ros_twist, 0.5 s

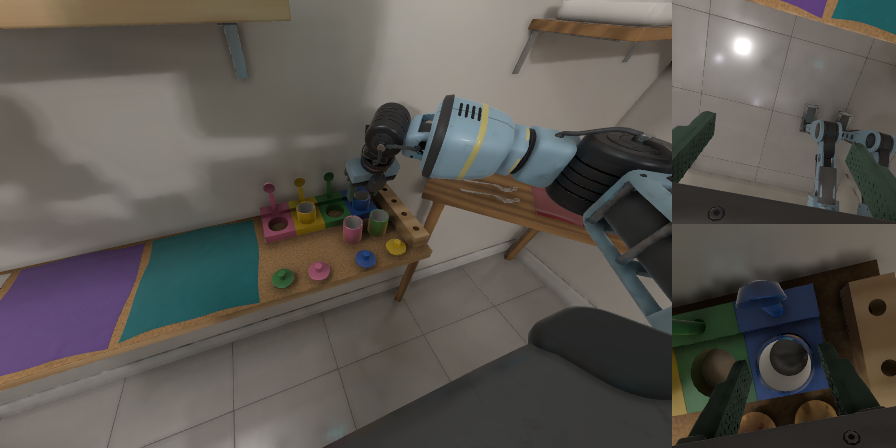R 643 -255 73, 35 0 -94, -2 -100 0, 58. L 354 352 240, 0 0 -100, 0 -100 0, 110. Base. Head -20 46. Camera 225 -28 441, 65 -24 -72, -35 -94 0

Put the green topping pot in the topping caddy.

right_twist: {linear: {x: -0.114, y: -0.016, z: 0.041}, angular: {x: 0.00, y: 0.00, z: 0.00}}
right_gripper: {position: 0.058}
left_twist: {linear: {x: 0.000, y: 0.000, z: 0.000}, angular: {x: 0.00, y: 0.00, z: 0.00}}
left_gripper: {position: 0.110}
cmd_vel: {linear: {x: 0.000, y: 0.000}, angular: {z: 0.000}}
head: {pan: 0.00, tilt: 0.00}
